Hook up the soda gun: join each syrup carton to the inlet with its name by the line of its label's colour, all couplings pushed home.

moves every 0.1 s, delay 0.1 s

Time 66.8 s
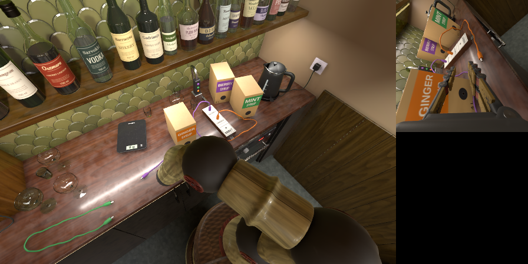C556 R500705367548545576518579442033e506583285

R456500463504514521500
R455501463504514521500
R455500464503513520500
R454500465503513520500
R454500465503513519500
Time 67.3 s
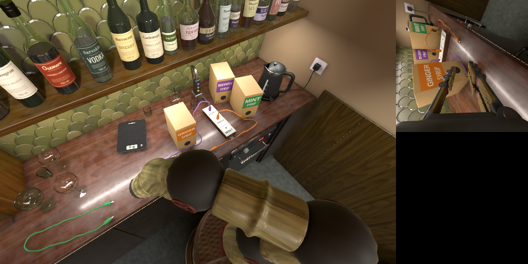C556 R478706349547556568476582449033e500582277

R454501464503514519500
R454501463503514518500
R454500463502515517500
R455501462502515517500
R455502462501516517500
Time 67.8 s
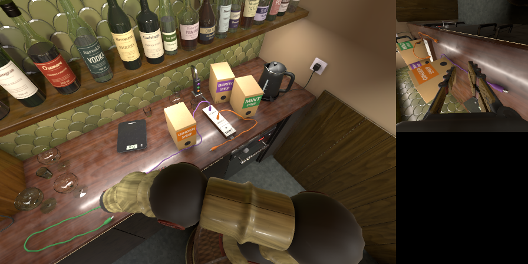C556 R455707332543566562441572464033e493584271

R456502462501517516500
R456501462501518516500
R456501461501519516500
R456501461500520516500
R457501461500521516500
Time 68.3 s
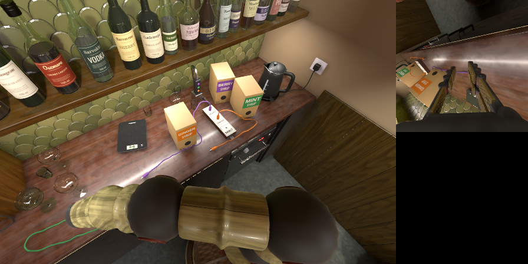C556 R432708313540576552416553487033e484587266

R457501460499522516500
R457501460499524516500
R457500461498526517500
R461500464498527517500
R464500467497527517500
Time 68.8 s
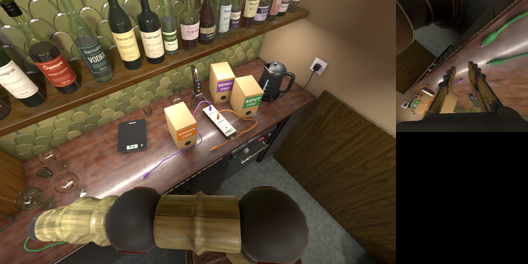C556 R411709294535586537407528523033e474592263

R470500471497527517500
R476499476497527516500
R483499483497525514500
R489499490497521512500
R495499495498516509500
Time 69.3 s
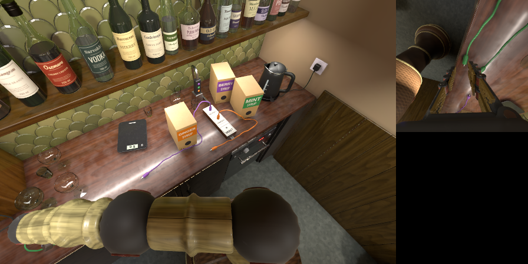C556 R397709281523595520422506562033e473593263

R498498497499510507500
R500498498499505504500
hold
R501498499500501500500
hold
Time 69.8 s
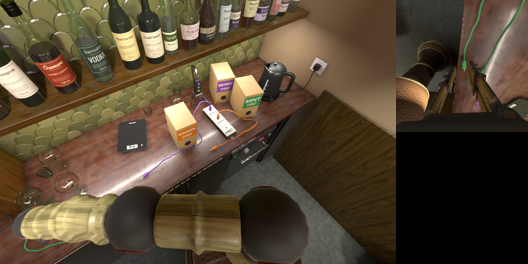C556 R395710280516598514433501574033e475591263

Re491493500
hold
hold
Re494499500
hold
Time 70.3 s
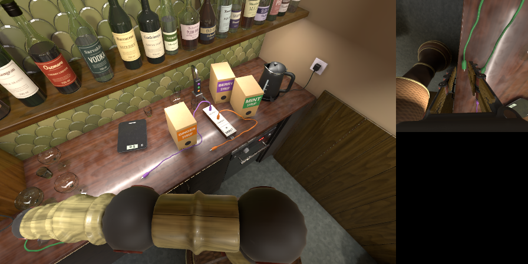C556 R395710280516598514433500575033e474590263

hold
hold
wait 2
R503498499
hold
R502498499
